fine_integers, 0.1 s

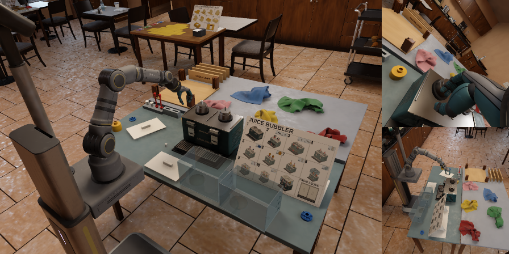R 619 6 262, 4 -5 -100, 97 -25 5, 24, tips 12 21 104, 18 57 105, 3 57 105. Base. Camera -411 -896 1005, 63 54 -55, 61 -79 -7
61915,577,26169,24343,18918,1,2386,1245,2091,10394,1786,5739,10522,315,5735,10494,0,0,0

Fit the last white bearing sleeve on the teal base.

57175,3330,22640,24452,19005,-43,2395,1252,2084,10391,1781,5672,10518,318,5743,10490,3,-6,0
